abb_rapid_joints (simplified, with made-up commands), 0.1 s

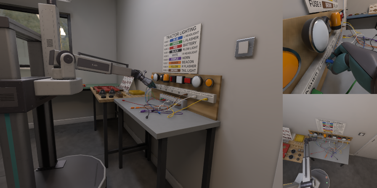R joints -33 82 208 -58 -67 145, 793 296 910, 72 14 -68, 20 -98 1, 0, tips 12 43 120, 16 64 123, 7 33 73, -8 29 67, -17 32 59. Torso joints 634. Base. Camera 341 -1054 1074, 22 96 -17, 97 -23 2
MoveAbsJ [-33.3,81.8,207.7,-57.7,-66.9,145.1], v10, fine, tool0;
g_MoveTo 0.0;
Set_thumb [11.7,42.8,119.8];
Set_index [16.3,64.2,122.6];
Set_middle [6.9,33.3,73.0];
Set_ring [-7.9,29.3,67.3];
Set_little [-17.4,31.5,58.9];
Set_torso [633.6];
Set_base [0.0,0.0,0.0];

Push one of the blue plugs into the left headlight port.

MoveAbsJ [-33.0,81.8,205.9,-57.6,-66.3,144.8], v80, fine, tool0;
g_MoveTo 5.5;
Set_thumb [15.3,28.6,121.8];
Set_index [15.2,65.5,122.6];
Set_middle [5.9,36.1,84.4];
Set_ring [-8.9,30.7,76.1];
Set_little [-17.3,31.7,66.5];
Set_base [-0.1,0.1,0.0];
